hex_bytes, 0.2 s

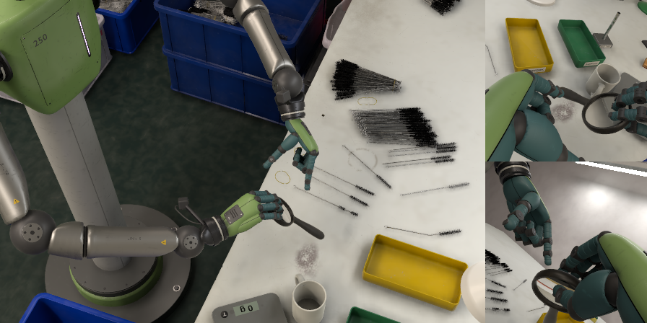R 18 1326 869, 70 61 36, 55 -79 27, 7, tips 17 38 122, 22 61 126, 4 60 124, -12 58 122, -28 58 109. L 63 1312 951, -46 65 -61, -87 -19 46, 69, tips 15 12 123, 15 -101 125, 6 -44 70, -10 -41 61, -22 -40 56. Camera 2227, -3 80 60, 100 4 0

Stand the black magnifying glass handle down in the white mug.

6EC84674889075D99DFFF8008008008008008008008008008008008008008008007B784B7448506DD7FC40880080080080D7EA80580080981780180C80F80180281F
